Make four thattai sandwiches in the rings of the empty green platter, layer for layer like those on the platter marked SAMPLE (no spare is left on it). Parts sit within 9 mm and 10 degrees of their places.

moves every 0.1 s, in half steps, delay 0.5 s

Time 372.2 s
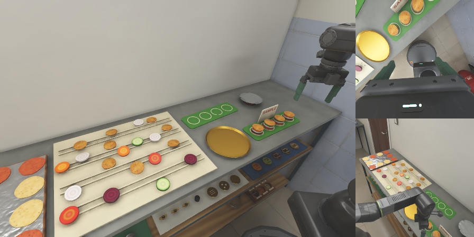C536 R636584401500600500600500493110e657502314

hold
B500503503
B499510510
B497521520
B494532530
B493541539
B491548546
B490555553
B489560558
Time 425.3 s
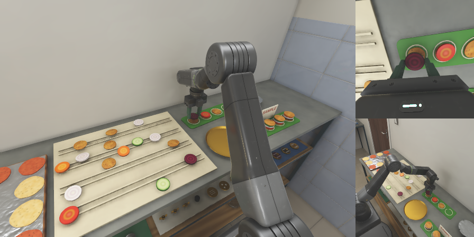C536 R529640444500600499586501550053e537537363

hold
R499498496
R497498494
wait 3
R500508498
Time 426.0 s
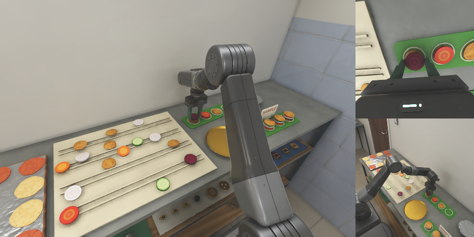C536 R529641445500600500586500550053e537538364

R500518498
R500518498
R502512498500500500513
hold
hold
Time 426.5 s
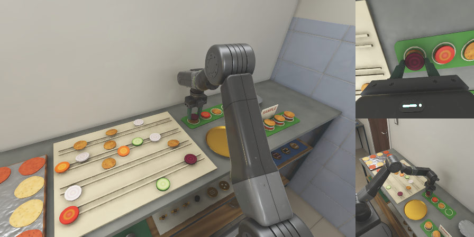C536 R528641445500600500586500550053e537538364

hold
hold
hold
R500490498
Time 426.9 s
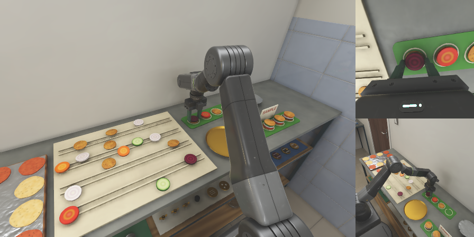C536 R529645444500600500586500550053e537539365

R498478498
R491462491
R479452481
R458452462
R439462447
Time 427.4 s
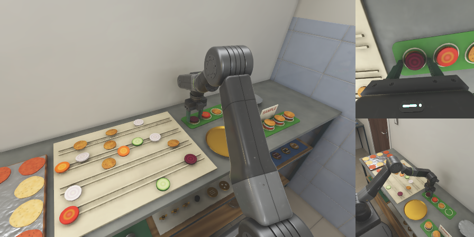C536 R529644444500600500586500550066e537539365

R425474437
R423486435
R423494435
R425498435
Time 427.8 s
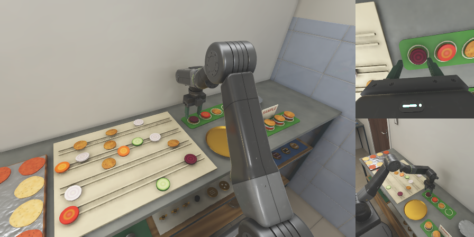C536 R524635441500600500586500550066e536534359

R425502435
R425504437
R425510437
R430514440
